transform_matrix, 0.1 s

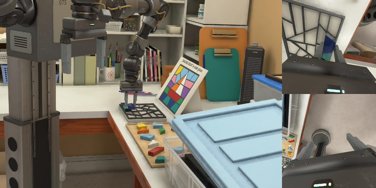R 511 -348 469, 0 0 -100, 0 -100 0, 110. L -15 558 72, 0 0 -100, -64 -77 0, 33. Base. Camera 1233 -1107 673, -56 79 -25, 81 59 5
right matrix: 1.000 0.000 0.000 0.511 0.000 -1.000 0.001 -0.348 0.000 -0.001 -1.000 0.469; gripper: 0.110
left matrix: 0.772 -0.635 0.000 -0.015 -0.635 -0.772 -0.002 0.558 0.001 0.001 -1.000 0.072; gripper: 0.033
base: 0.000 0.000 0.000

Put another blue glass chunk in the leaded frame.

right matrix: 1.000 0.000 0.000 0.512 0.000 -1.000 0.001 -0.348 0.000 -0.001 -1.000 0.468
left matrix: 0.765 -0.644 0.000 -0.020 -0.644 -0.765 -0.002 0.558 0.002 0.001 -1.000 0.068; gripper: 0.000
